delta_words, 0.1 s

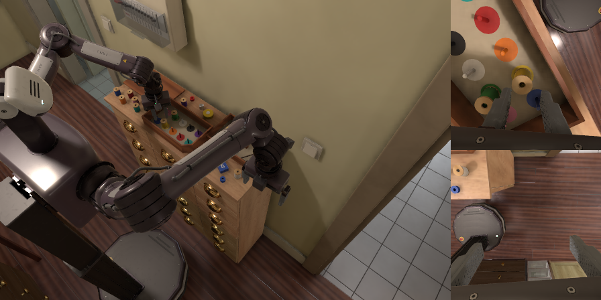R 92 808 409, 0 100 0, 81 0 -59, 110. L -302 1017 877, 0 100 0, -97 0 -23, 37. Base. Camera 1087, -2 83 56, 100 2 0

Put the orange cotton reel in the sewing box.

R left 1 up 1 L left 31 up 14 away 21 ccw 5 B500500500
